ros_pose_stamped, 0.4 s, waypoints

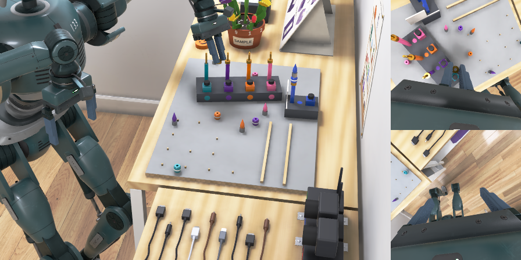R 368 -195 1089, 0 0 -100, 0 -100 0, 110. L 338 428 971, 42 -10 -90, -22 -98 0, 16. Base. Camera 1330 -985 1967, -49 64 -59, 80 60 -1
right_pose: {position: {x: 0.3682, y: -0.1945, z: 1.0889}, orientation: {x: 1.000, y: 0.000, z: 0.000, w: 0.000}}
right_gripper: {position: 0.1100}
left_pose: {position: {x: 0.3384, y: 0.4276, z: 0.9709}, orientation: {x: 0.970, y: -0.105, z: 0.219, w: 0.025}}
left_gripper: {position: 0.0157}
base: {forward: 0.0000, left: 0.0000, turn_left: 0.000}

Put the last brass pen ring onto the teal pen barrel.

right_pose: {position: {x: 0.3682, y: -0.1946, z: 1.0888}, orientation: {x: 1.000, y: 0.000, z: 0.000, w: 0.000}}
left_pose: {position: {x: 0.2624, y: 0.4631, z: 0.9825}, orientation: {x: 0.961, y: -0.166, z: 0.215, w: 0.042}}
left_gripper: {position: 0.0000}
base: {forward: -0.0003, left: 0.0001, turn_left: 0.000}
